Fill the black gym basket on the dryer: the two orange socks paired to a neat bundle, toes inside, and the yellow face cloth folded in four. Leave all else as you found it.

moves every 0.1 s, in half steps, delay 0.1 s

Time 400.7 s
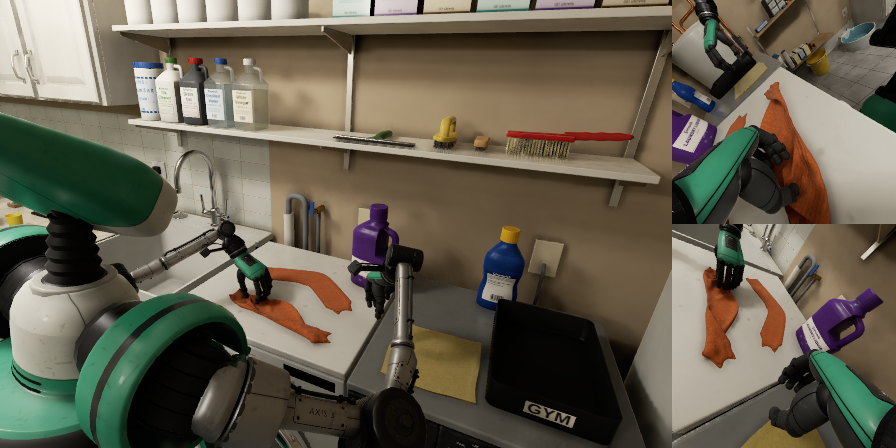C521 R528631448500600500478500598034t515522624i521571625m504571625r487572622l473574609e521615350 L439658495502600499414502550034t515478624i521428625m504429625r487428622l472426609e359625455

L500508498
hold
Lt500500501
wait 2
Lt500495500i500505500m500504500r500506500l500505500
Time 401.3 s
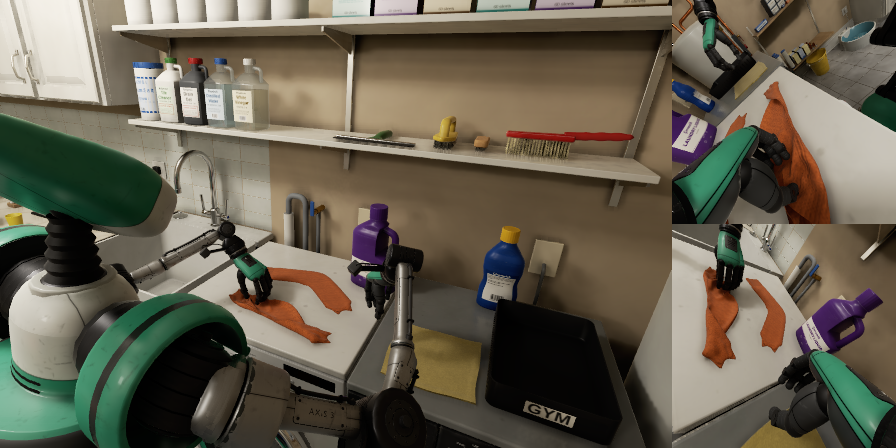C521 R528631448500600500478500598034t515522624i521571625m504571625r487572622l473574609e521615350 L439658494501600500414501550034t515478625i521429625m504429625r487428622l472426609e359625455

Lt500494500
Li500505500m500504500r500506500l500505500
L500506500t501494500i500505500m500504500r500506500l500505500
Lt501494500i500505500m500504501r500506500l500505500
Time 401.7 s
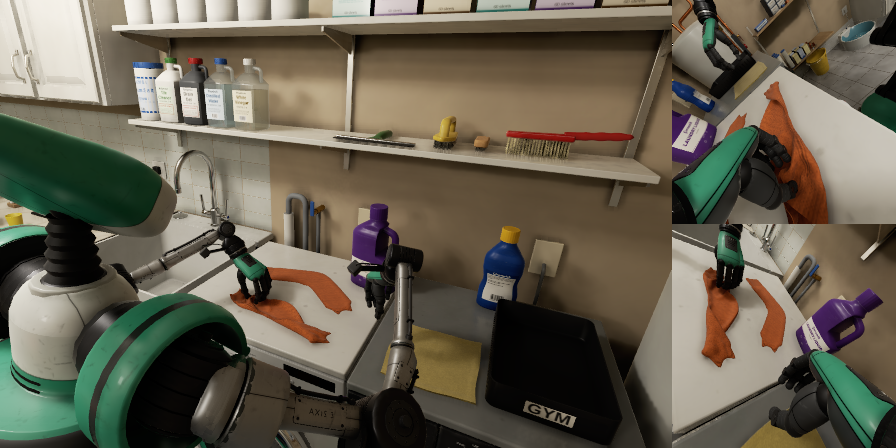C521 R528631448500600500478500598034t515522624i521571625m504571625r487572622l473574609e521615350 L439658494501600500414501550025t514474625i521434625m504433625r487435622l472432609e359625455

L500506500t500494500i500505500m500504501r500506500l500505500
Lt500494500i500505500m500505500r500506500l500505500
Lt500494500i500506500m500506500r500506500l500505500
Lt500494500i500506500m500506500r500506500l500505500
